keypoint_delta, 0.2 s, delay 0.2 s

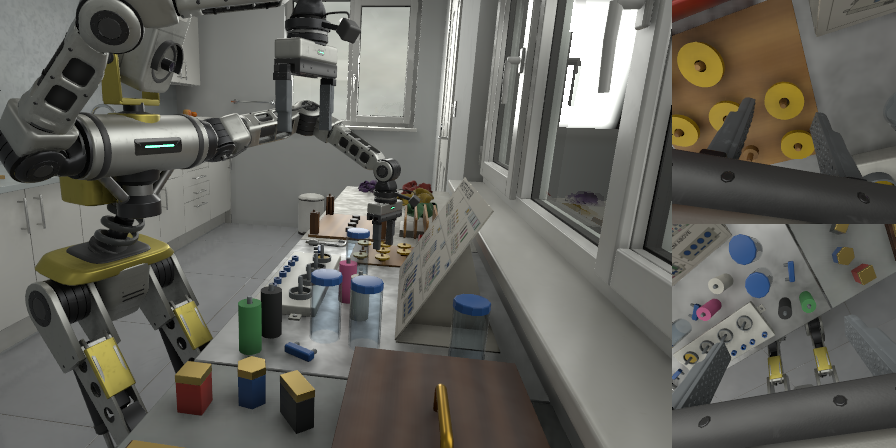R -47 20 748, 0 100 0, -49 0 -87, 110. L 147 361 1253, 0 100 0, -63 0 -77, 55. Base. Camera 420, 1 24 97, 100 -3 0

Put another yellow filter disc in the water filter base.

R500500500 L501513500498499499497501499 B500500500
